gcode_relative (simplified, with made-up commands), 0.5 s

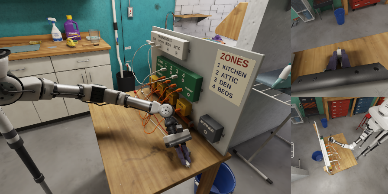R 817 -299 16, 1 -76 -65, -100 -2 0, 14. Base. Camera 494 -615 585, 34 78 -52, 91 -40 0

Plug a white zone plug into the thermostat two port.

G91 G1 X-8.1 Y-18.1 Z24.5 A0.0 B0.0 C0.0 S0.0
